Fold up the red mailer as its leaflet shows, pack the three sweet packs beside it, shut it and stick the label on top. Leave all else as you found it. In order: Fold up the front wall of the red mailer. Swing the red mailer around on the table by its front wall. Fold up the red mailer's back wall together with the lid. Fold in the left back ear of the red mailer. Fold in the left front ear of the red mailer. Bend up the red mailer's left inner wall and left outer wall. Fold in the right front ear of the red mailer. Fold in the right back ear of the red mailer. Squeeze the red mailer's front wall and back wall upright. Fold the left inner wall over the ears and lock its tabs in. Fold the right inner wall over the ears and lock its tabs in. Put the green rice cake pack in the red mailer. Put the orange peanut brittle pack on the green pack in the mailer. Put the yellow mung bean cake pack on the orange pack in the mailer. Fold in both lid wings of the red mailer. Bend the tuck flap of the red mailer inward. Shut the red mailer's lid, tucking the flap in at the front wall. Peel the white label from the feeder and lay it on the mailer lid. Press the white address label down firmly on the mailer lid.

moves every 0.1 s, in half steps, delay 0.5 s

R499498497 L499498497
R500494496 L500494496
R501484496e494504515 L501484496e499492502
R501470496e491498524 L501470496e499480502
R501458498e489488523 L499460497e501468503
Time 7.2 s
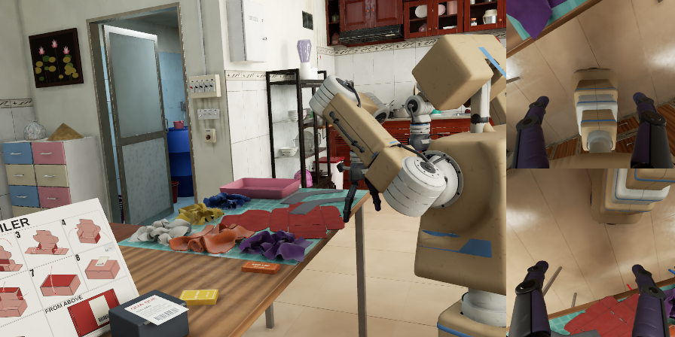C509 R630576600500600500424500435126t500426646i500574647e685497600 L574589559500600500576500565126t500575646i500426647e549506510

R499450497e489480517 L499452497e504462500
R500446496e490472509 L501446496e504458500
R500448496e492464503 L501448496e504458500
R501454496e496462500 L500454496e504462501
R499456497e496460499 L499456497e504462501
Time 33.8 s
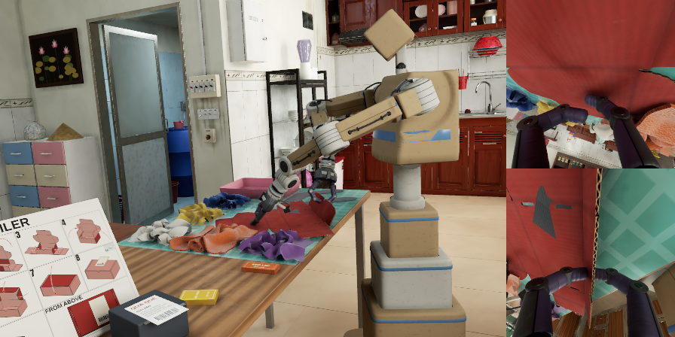C509 R562612681475593472596528507000t500490630i500506630e571524748 L493619658444576534485531406000t500499645i500488608e560538594

R519498496500510500500 L516506525501512498500t500508504
R514498497500506500500 L512506518499508497500
R507498498500504500500 L511506511498506499500
R504498500 Lt500508504
Lt500508504
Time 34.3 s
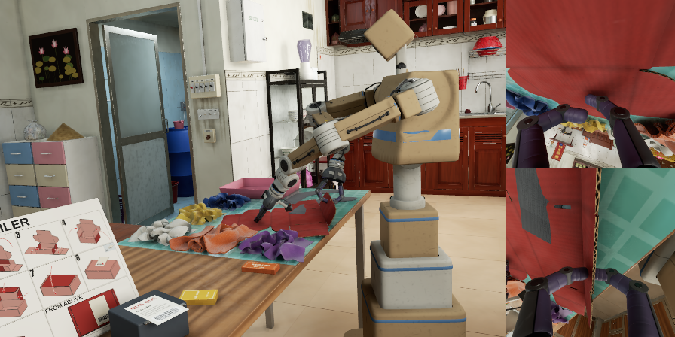C509 R568612679471593476596528492000t500490630i500506630e570525741 L496619667449576542471531409000t500499646i500488608e560538598

hold
hold
Lt500508504 B503498496
B509493487
B514490479
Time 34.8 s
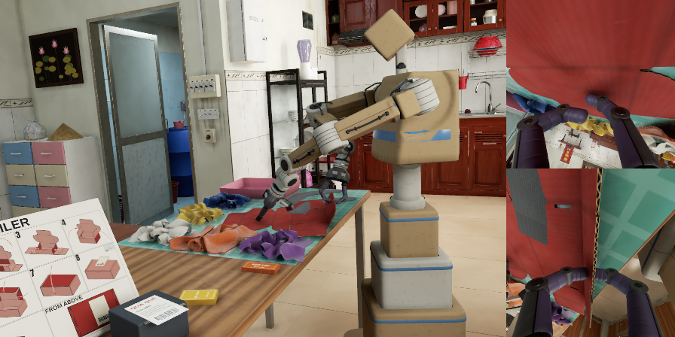C509 R570612678470593477595528487000t500489630i500506630e570526739 L498619670452575544466531411000t500500646i500488608e561538600

B513491481
B506495490
hold
hold
Lt500509504
hold
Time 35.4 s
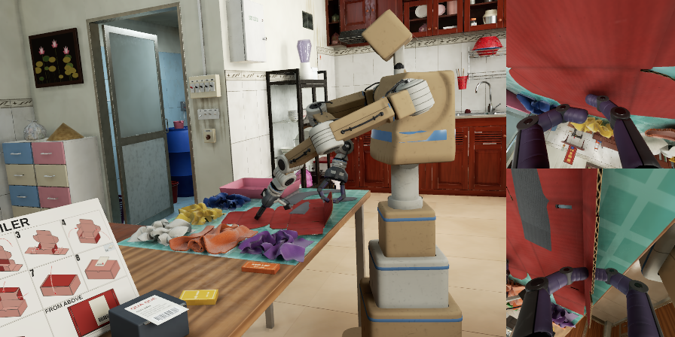C509 R568612683469593479595528484000t500490630i500506630e569526744 L496619677453575546463531412000t500500646i500488608e556538605

hold
hold
Rt500506497 L503496499500500500500t500510504
Rt500503499i500496498
Rt500499500i500501500 Lt500509504
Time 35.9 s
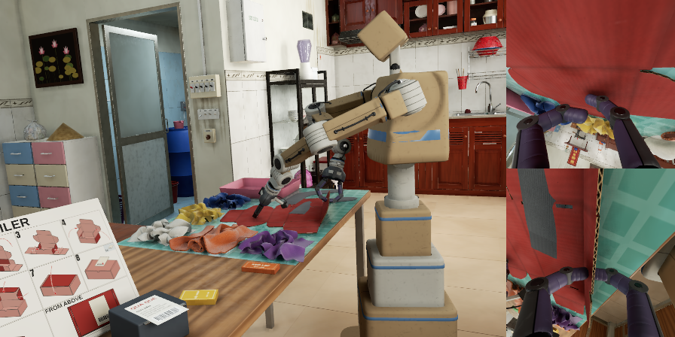C509 R567612686469593479594528483000t500490630i500506630e569526746 L495619682454575547462531413000t500499646i500488608e553538608

Rt500497500i500503500 Lt500507503
Rt500495500i500505500 Lt500506503
Rt500490500i500512500 L501502496
Rt500494500i500510500 Lt500505503
Lt500505502
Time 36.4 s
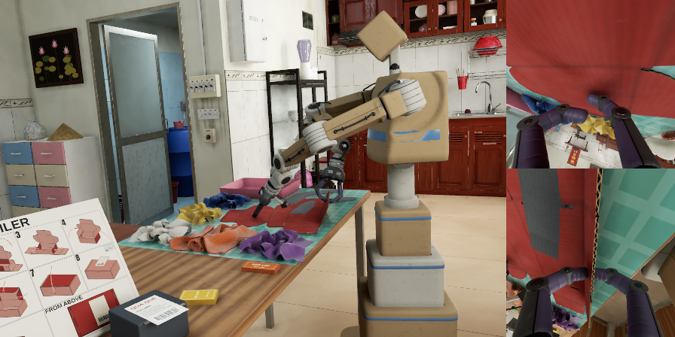C509 R567612686469593479594528483000t500490630i500506630e569526746 L495619682454575548461531413000t500502647i500488608e553538608

Lt500504502
Rt500501500
R503496499t500499500i500501500
R505480498t500488500i500513500 Lt500504502
R509456499
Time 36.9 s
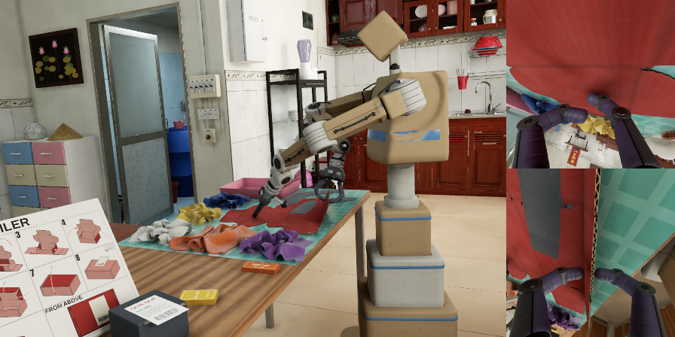C509 R567612686469593479595528483019t500481630i500516631e569526746 L495619682454575547461531413000t500502647i500488608e553538608

R497446507498508499500 Lt500503502
R479448522495520496500
R451464539490536492500
R427482555487550489500 Lt500503501
R412494566485556488500
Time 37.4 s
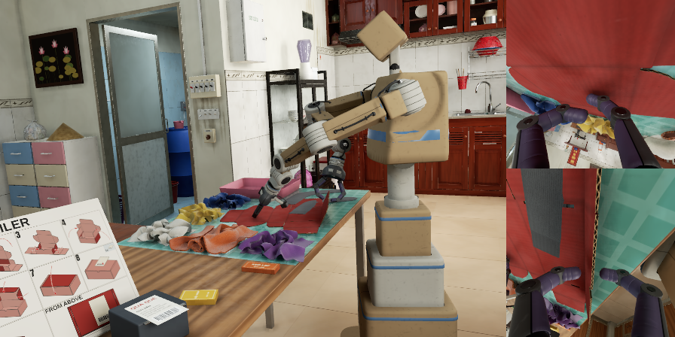C509 R568608686469593479594528483037t500472630i500526631e569523745 L495619682454575547461531413000t500501647i500488608e553538607

R409496568485558488500
R407496567483560489500
R406498564483560489500e519502540
R406504564484558492500e511500521
R404508559485558494500e505508508 Lt500502501
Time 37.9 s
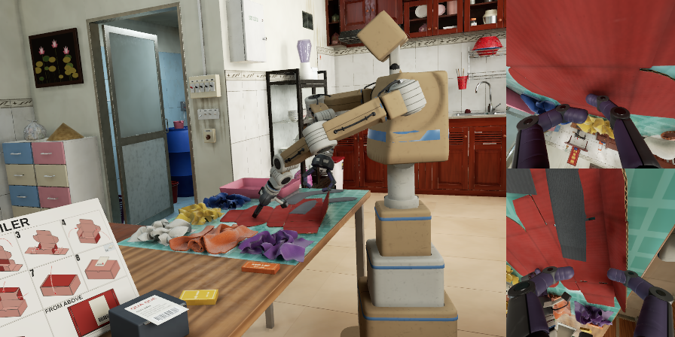C509 R555601696469593481586519453045t500469630i500531631e570517756 L494619682454575547462531413000t500501647i500488608e553538608

R404516555484556496500
R401522549486556499500
R402528543486554503500
R403532539486552503500
R416536534488546504500 L504502500
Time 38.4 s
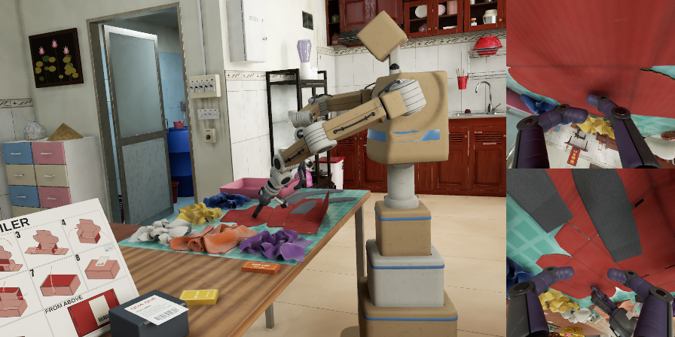C509 R530602714469594484550502414045t500469630i500531631e576517769 L494619682454575547462531413000t500501646i500488608e553538607

R433538523492536503500 L504504500
R460538510497522503500 L504506500t500502501
R485538501499510504500
R499528497 Lt500503502
L506502500
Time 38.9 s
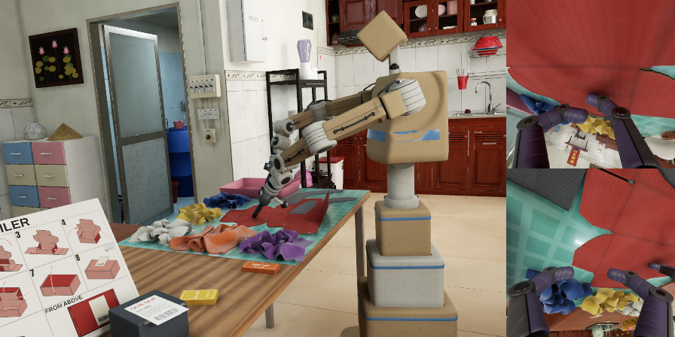C509 R501610728463592487499486401045t500469630i500531631e573525760 L494619682454575547462531413000t500500646i500488608e553538607

R503500497
Lt500504503
hold
hold
hold
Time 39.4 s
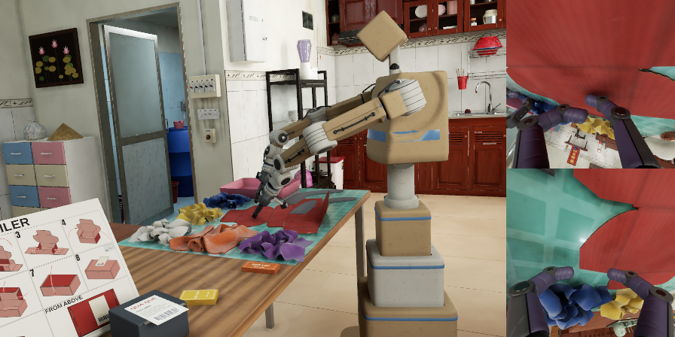C509 R495619729461591489489484402045t500469630i500531631e572531750 L494619682454575547462531413000t500499645i500488608e553538608

R507496498
Lt500505503
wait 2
R504506495 L506510500
R504514491 L506514500t500506503
R504514491
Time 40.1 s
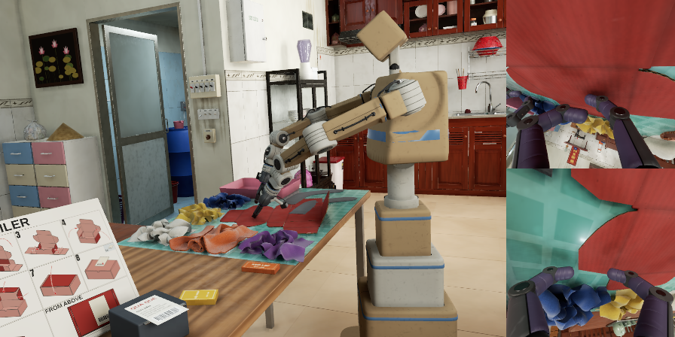C509 R496619729460591489489484402045t500469630i500531631e572531751 L494619682454575547462531413000t500499646i500488608e553538608

R503508493
R501502487 Lt500508504
R500498483 Lt500509504
R504496484 Lt500510504
R507492488
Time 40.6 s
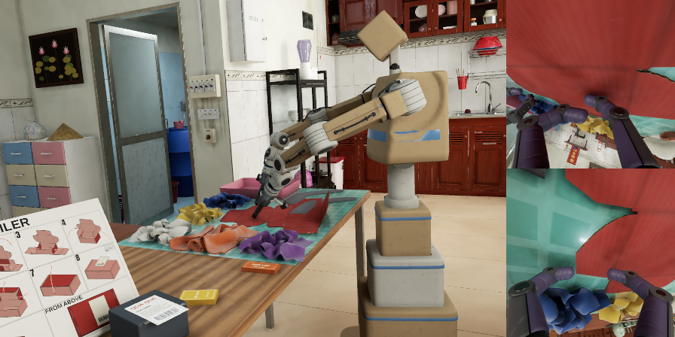C509 R496621728460591489489484402045t500469630i500531631e572533749 L494619682453575547462531413000t500497645i500488608e554538608

R506490490498500499500t500505499 Lt500510505
R505486491
R504482491t500507498
R504480489t500508498 Lt500510505
R503478486t500509497
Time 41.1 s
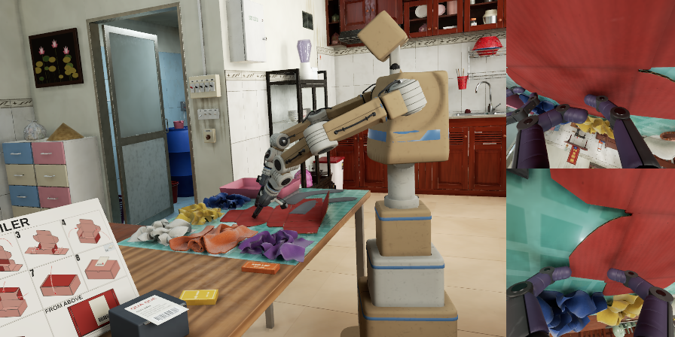C509 R496621726460591490489485402050t500465631i500531631e571533746 L494619682453575547462531413000t500498645i500488608e554538608

R502474484t500510497 L506512500
R502470479t500511496
R500468472 Lt500511506
R500472468t500511496
R499474463t500511496
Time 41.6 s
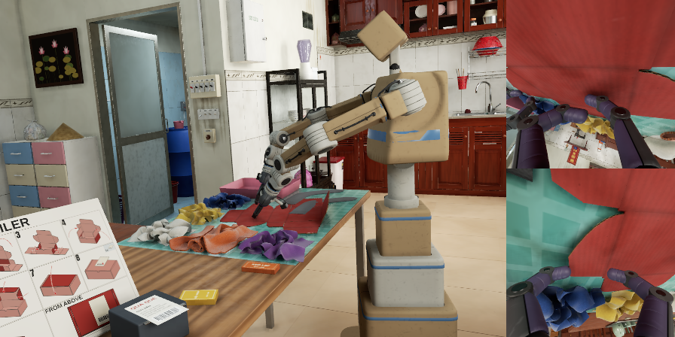C509 R496618725461591490489485402050t500464632i500531631e571531748 L494619682453575547462531413000t500499645i500488608e554538608

R499478459t500511497
R501484458t500510499
R503494469t500506501
Rt500502503 Lt500512506
Rt500498504
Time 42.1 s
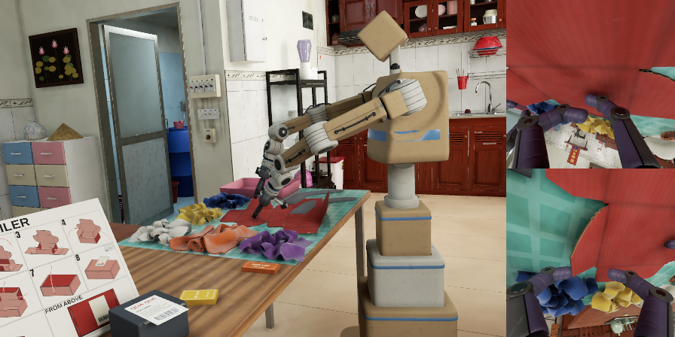C509 R495611722460591491489485402047t500467629i500531631e570528748 L494619682453575547462531413000t500499645i500488608e554538608

R505504498t500496505
R504504500t500494505 Lt500513506
R507498509t500493505
R509494521496498500500t500492505 L508508501
R509496527493498502500t500494503 L513486499
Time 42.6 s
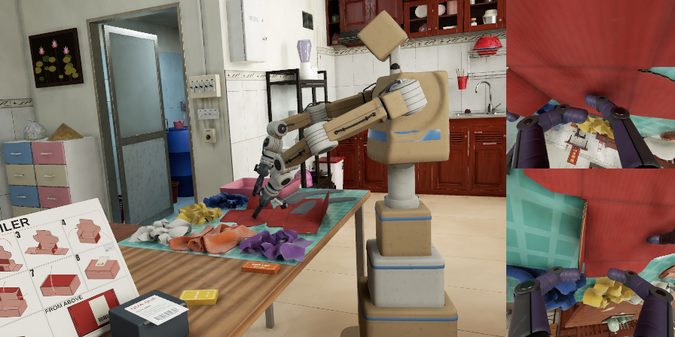C509 R494608716460591490489484402036t500478626i500531631e569526744 L494619682454575547462531413000t500498645i500488608e554539608

R508498533493498502500t500498500 L526462495498500495500t500513505
R512510535490496503500t500500499e513506544 L552454488497500486500
R516524536486494503500t500503498i500495500 L580460482494500472500t500496498
R514532525486494503500 L600480479492500460500t500490496e489470483
R506532511486494503500t500504499i500495500 L612494477491500451500t500490496e494476489
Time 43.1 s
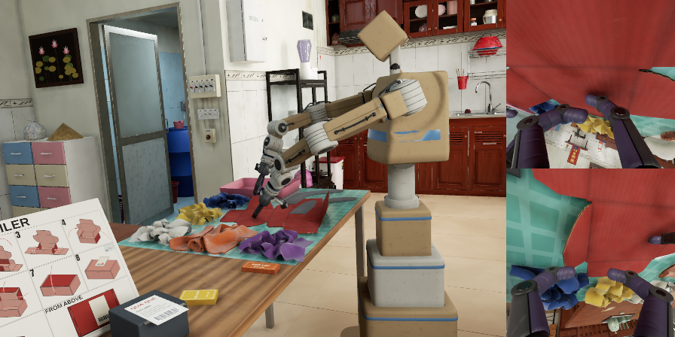C509 R495607720461591487490482402045t500469632i500531631e570526750 L495618682454575547462531413000t500503648i500488608e553538607

R504532495486494503500t500506500i500495500 L613500473492500450500t500494497
R503528486486496503500i500495500 L607506473490500453500
R498508478490500503500i500495500 L578518481492500465500
R497490475493502502500t500502500i500495500 L545530490495500479500
R497486480496504500500t500502500i500495500 L521536495
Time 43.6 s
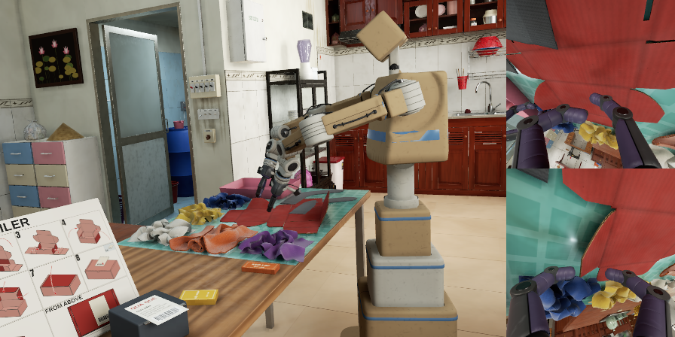C509 R497614727460588476495471404039t500471630i500526631e574530760 L516612678475587543471536411000t500503647i500488608e550530599

R499488487496506500500t500503500i500495500 L510536497
R500492489496506500500t500504500i500495500 L503522499
R501494492496506500500t500499500i500495500 Lt500503502
R500496494495506502500i500495500 L504508500t500506504
R501498496495504502500i500495500 Lt500507505
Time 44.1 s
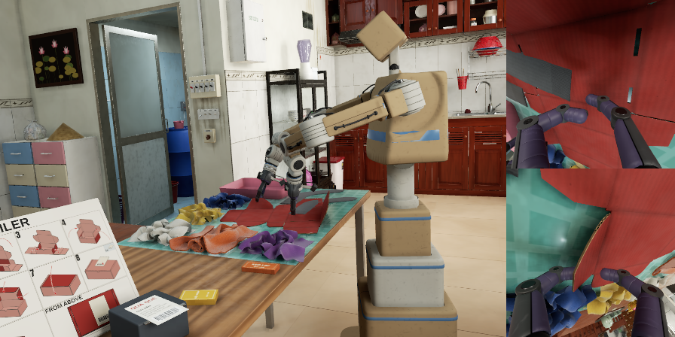C509 R496616722458585468495463407026t500477630i500520631e574533758 L533618674498592538481537409000t500500646i500488608e551533599

R503498499496504500500i500495500 Lt500509506
R502494501496506500500i500495500 Lt500510506
R501494503496506500500i500495500
R503496503496504500500i500495500 Lt500511506
R503498503496504500500t500505499i500498499 Lt500512507
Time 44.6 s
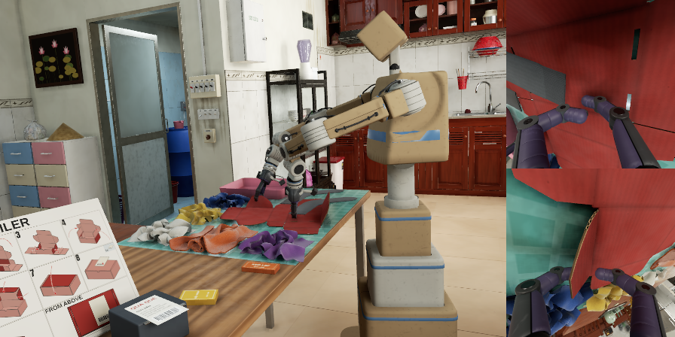C509 R495615720456583467491459409019t500477630i500512631e575534758 L533620673498592539481537409000t500494642i500488608e551534599

R503498503495506502500t500508498i500495497 Lt500513507
R503498503t500511496i500491494 Lt500514507
R503498503497504501500t500510496i500490493 Lt500515508
Ri500492495 L504510500t500516508
R504498501498502499500t500507498i500491495 Lt500516508
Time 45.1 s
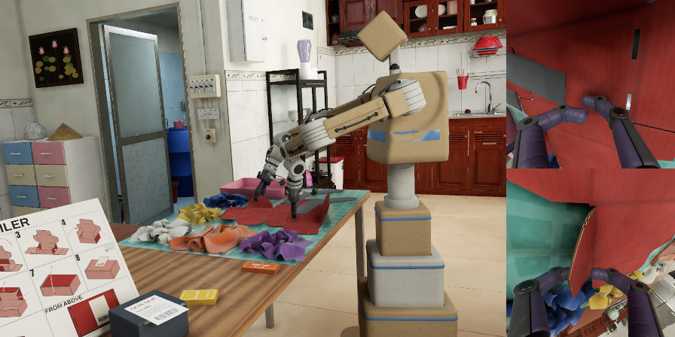C509 R495615721454582466487456411012t500477630i500506631e576535760 L533620673498592539481538409000t500494643i500488608e551534599

Ri500490495 Lt500518508
Rt500507497i500489494 Lt500518509
Rt500507497i500488493 Lt500519509
Lt500520509
Lt500520509
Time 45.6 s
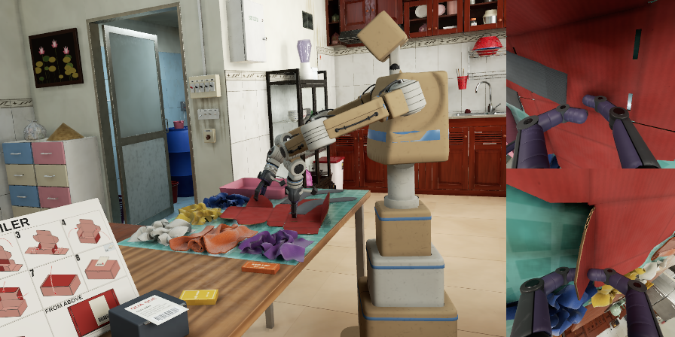C509 R494615721453581465485453413002t500485629i500503628e577536761 L533620674498592539480538410000t500496644i500488608e551534599

Lt500521509
R504494500501500503500 Lt500522509
R506482500503496508500
R511470500503490514500 Lt500523509
R517460500505486519500
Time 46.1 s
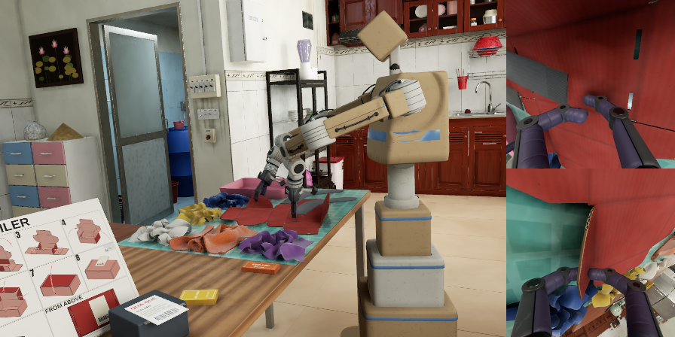C509 R495615721453581465484453413000t500486630i500503630e577536761 L533620674498592539480538410000t500497645i500488608e551534599

R522454498508484523500i500487491 Lt500524509
R529446496510482523500 Lt500525509
R536444495513480527500
R545442494517478528500 Lt500525509
R550446494519480529500e531478547 Lt500526509
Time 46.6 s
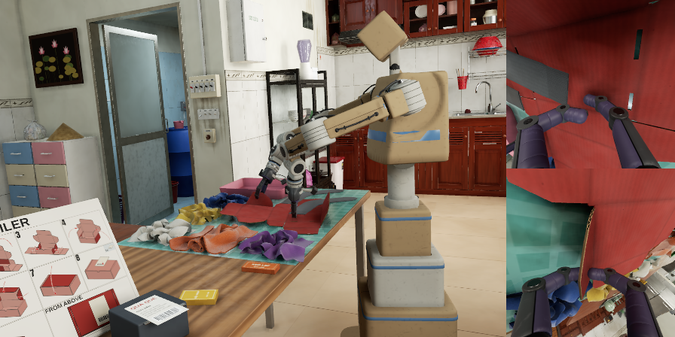C509 R496611721449578464491454412000t500487630i500503630e579536765 L533619674498592539480538410000t500497645i500488608e551534599

R552450492521480530500
R557456492521482528500 Lt500527508
R559464493522486526500
R557470492523488524500
R550478492520490521500
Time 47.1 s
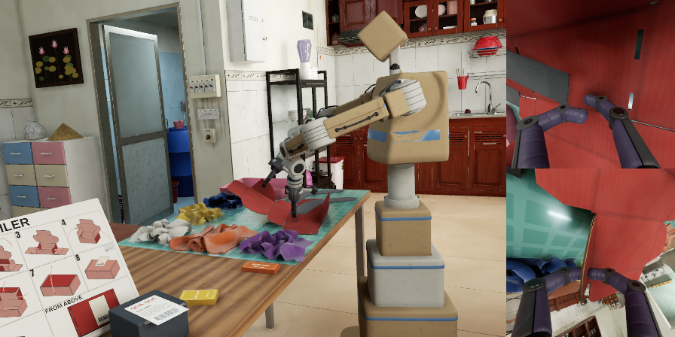C509 R504598719438569463517466407000t500486630i500503630e587533780 L533619674499592539480538410000t500498645i500488608e551534599

R534488494514494514500
R498500499501500498500
R464510505485506483500
R443520508476512473500 Lt500525509
R439528508473516470500 L502512490
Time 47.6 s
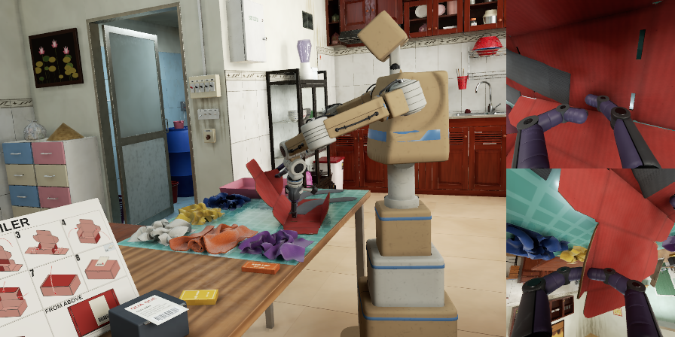C509 R519588717426559467535493407000t500486630i500503630e597531790 L533619674498592539480538410000t500500645i500488608e551534599

R441534509476518469500e461498463 L501488486
R450534508479518470500 L495464479
R461530506483516476500 L483450467501500503500
R473524502488514482500 L467446457505502504500t500514502
R487514499494508489500 L445452442508502507500t500487496
